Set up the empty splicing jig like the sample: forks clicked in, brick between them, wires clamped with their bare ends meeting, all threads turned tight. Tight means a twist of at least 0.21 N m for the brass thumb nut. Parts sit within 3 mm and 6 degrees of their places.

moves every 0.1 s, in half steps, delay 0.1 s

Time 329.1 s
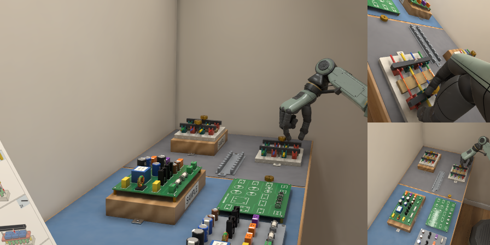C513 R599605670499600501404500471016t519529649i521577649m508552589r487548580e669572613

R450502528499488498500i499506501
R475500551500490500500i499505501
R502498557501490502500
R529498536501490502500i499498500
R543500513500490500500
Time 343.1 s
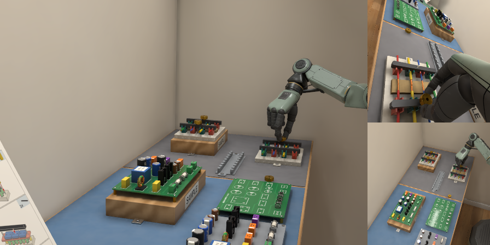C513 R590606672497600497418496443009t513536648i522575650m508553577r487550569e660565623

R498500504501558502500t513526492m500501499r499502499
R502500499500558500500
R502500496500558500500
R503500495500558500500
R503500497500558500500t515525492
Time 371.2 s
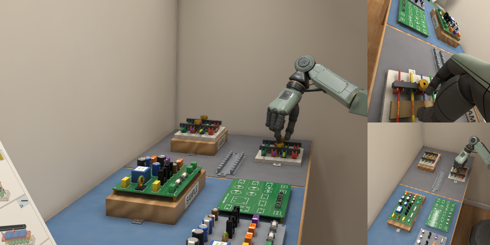C513 R587603659496600505427500432017t520529649i521577649m508552589r487549580e659569615

R502502487i499507501
R502502490i499508502
R502502493i498509502
R500502494i498511502
R499502496i498511501
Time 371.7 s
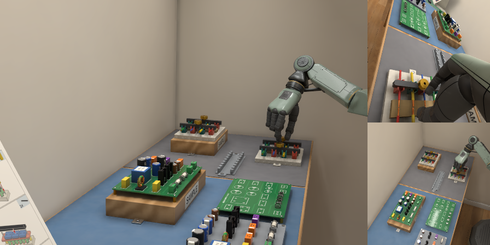C513 R587603659496600504428500431018t520529649i520579649m508552589r487549580e659568616

Ri498511501
R497500497i498512501
Ri498512501
R497498497
R499496498i499509501
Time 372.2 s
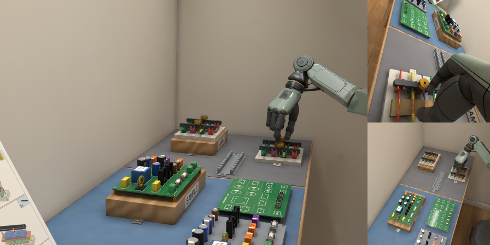C513 R587603659497600504428500430022t520529649i519587650m508552589r487549580e658568617

R499492498i499505501
R498488494i499502501
R495488488499500498500i500498500
R490492479496500498500i501494500
R485494471494500500500t500501500i501493499
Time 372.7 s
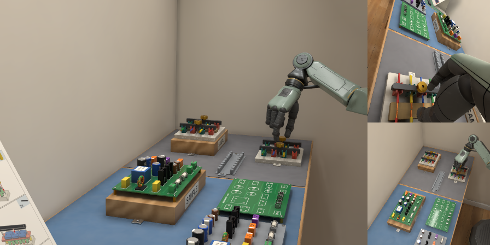C513 R586601657497600502429500430023t519528649i519590651m508552589r487549580e657568616

R482498468493500501500i501494499
R484502469494502500500
R490506479494502500500i500498500
R495510488
R499514496
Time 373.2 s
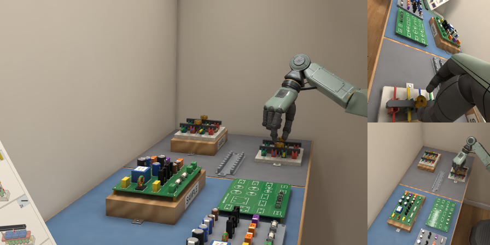C513 R583602650497600497428496431020t520529649i520584650m508552589r487549580e657569614

R500516497
R500516500
R500514500
R500508500
R500506500
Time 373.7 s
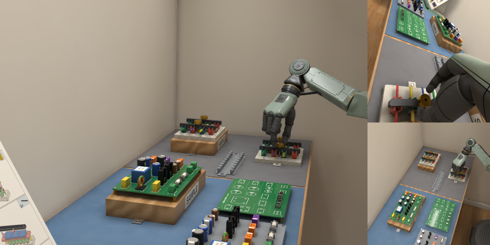C513 R583605650497600497428496431020t520529649i520584650m508552589r487549580e657569613

hold
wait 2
Rt500503500i500496500
Rt500505500i501495500
Ri501494500
Rt500505500i501494500
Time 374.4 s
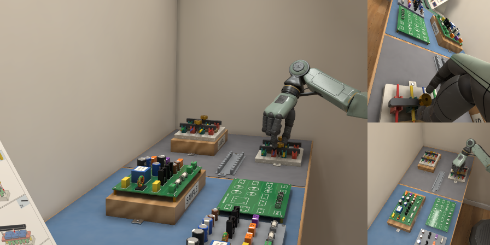C513 R583606650497600497428496431016t520531649i520581650m508552589r487549580e657569613

Rt500499500i500495500
Ri500495500
Rt500509498i501491498m500500499r500500499
Rt502520494i503483494m500500497r500500496
Rt502528491i504477491m500500496
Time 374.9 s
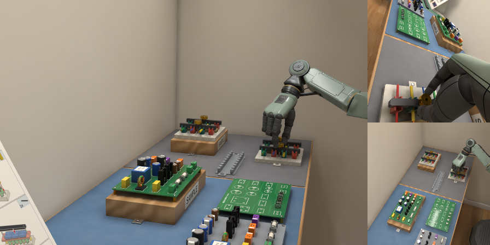C513 R583606650497600497428496431012t520533649i521575651m508552589r487549579e657569613

Ri504477491m500500496r500500496
Rt502526492i504476491m500500496r500500497
Rm500500496r500500497
Rm500500496r500500497
Rm500500496r500501497
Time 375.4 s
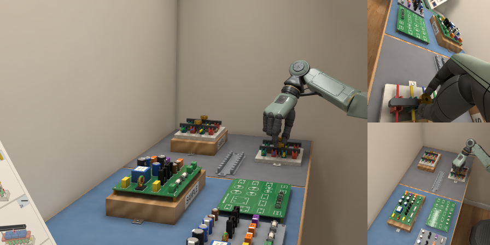C513 R583606650497600497428496431010t520535648i521575650m508552582r487549573e658569613

hold
R502498499500508500500m500500496r500501497
R502498499500528500500
R502498499500542500500
R502498499500544500500m500502499r500501498
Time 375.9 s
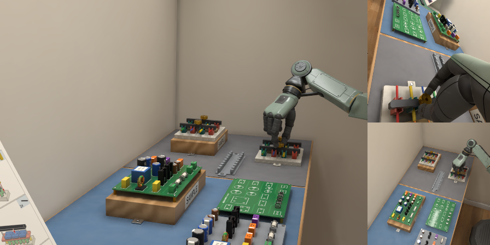C513 R583606650497600497421496438009t519535648i521574650m509552577r487550569e660571611

R502498499500544500500
R500498500500546500500
R500498500501546502500t510525492r499501500
R500498500503546500500
R502498499502546499500
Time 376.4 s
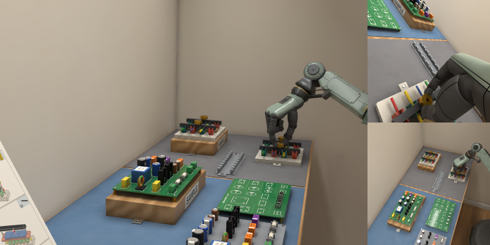C513 R583606650497600498403496477009t513536648i522574650m509554576r487551567e667576601

R502498499500544500500
R502498499501534502500t512525492
R503498500501518502500
Rt514525492i503478492
hold
